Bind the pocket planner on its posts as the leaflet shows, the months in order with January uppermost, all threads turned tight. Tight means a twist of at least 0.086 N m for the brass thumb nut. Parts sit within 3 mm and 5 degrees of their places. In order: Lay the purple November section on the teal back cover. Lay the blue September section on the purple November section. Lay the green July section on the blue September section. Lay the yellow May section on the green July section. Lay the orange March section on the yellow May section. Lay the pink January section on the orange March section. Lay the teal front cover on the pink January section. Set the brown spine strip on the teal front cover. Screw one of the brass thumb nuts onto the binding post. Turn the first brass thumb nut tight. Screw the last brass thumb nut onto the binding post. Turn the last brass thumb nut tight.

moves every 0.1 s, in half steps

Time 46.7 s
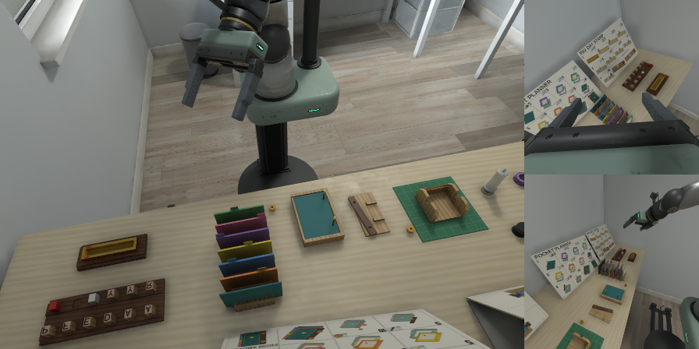C552 R470583351462559429420518557110e494524480

hold
R500494500
R500480500e500482500
R500464500e500464500
R500454500e500456500
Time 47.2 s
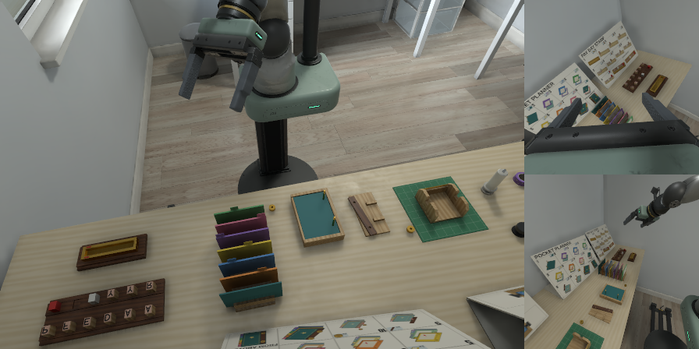C552 R470577351462559429420518557110e494520480

R500452500e499458503
R500452500e499458503
R500464500e501458497
R500480500e502466495
hold
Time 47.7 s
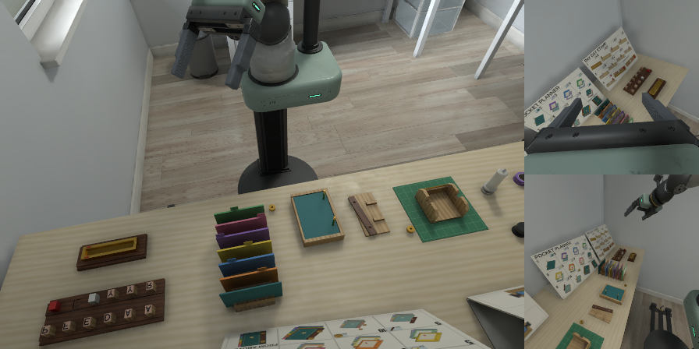C552 R470568351462559429420518557110e494509480

hold
hold
hold
hold
B500496500
B500484500
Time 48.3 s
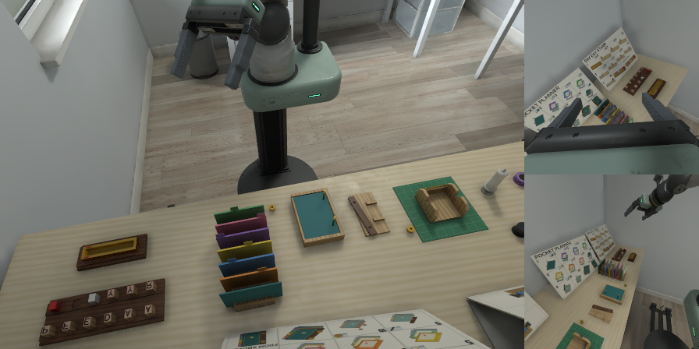C552 R470568351462559429420517557110e494509480

B501469500
B501455500
B501447500
B501443500
B501444500
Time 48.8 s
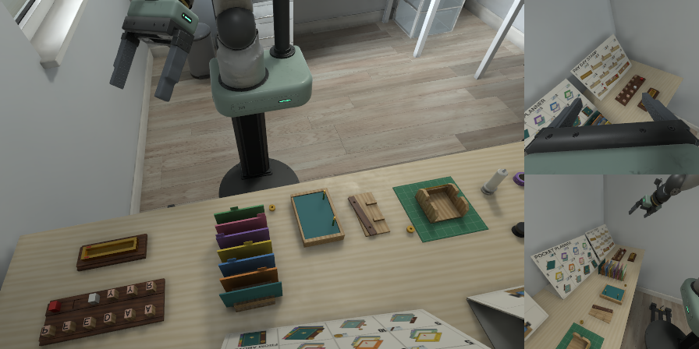C552 R443568346462559429420518557110e470509476

B501450500
B501460500
B501473500
B500489500
hold
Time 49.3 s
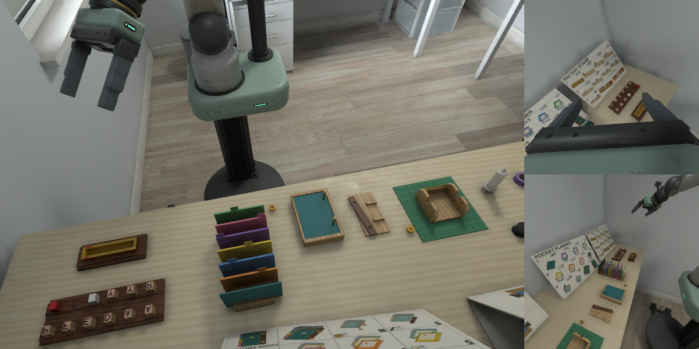C552 R427568343462559429420518557110e451509472

hold
hold
hold
hold
R504510494497488508485
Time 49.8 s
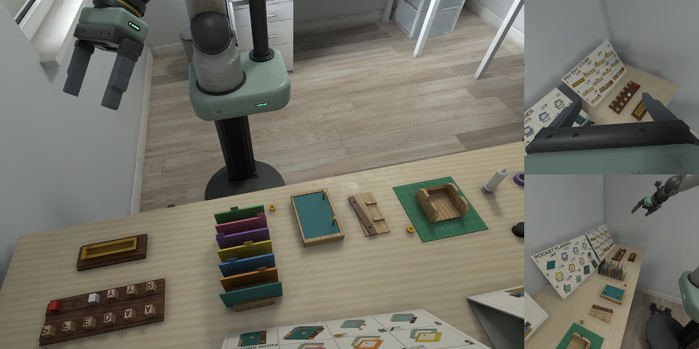C552 R428568343462559429420518557110e452509472

R506522489495476518500
R507526486495470519500
R509526485495470519500
R510526489495474518485
R509522492497476514500
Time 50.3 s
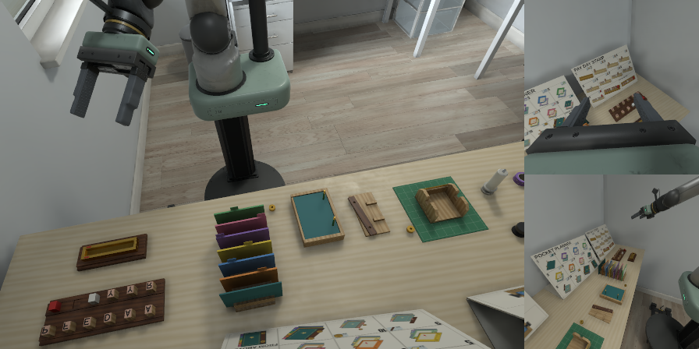C552 R430574340472550418406505535080e454509471

R508518492498478512500
R506516493500482509500
R508516492500482509500
R508516492498480512500
R508516492498480512500
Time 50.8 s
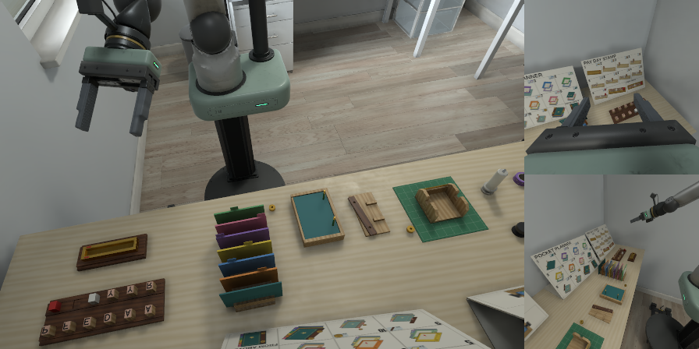C552 R432580338485546413401494514080e449509468

R508516494498480512485
R507512495500482509500
R505512496501484506500
R505512496501486506500
R507516495501486506500
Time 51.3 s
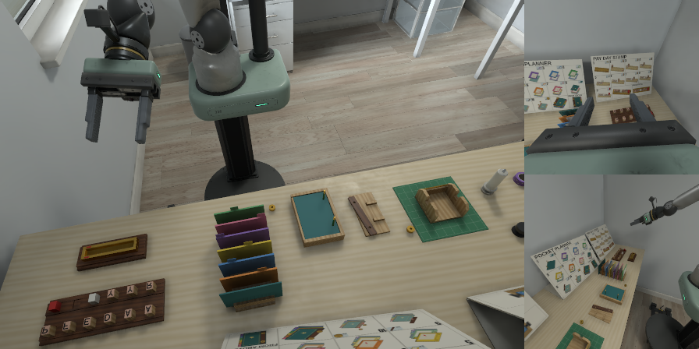C552 R434583336494546411401487500065e438510466

R507514495501486506500
R505514496501484506500
R505514496501484506500
R505514496501486506500
R507514495501486506500
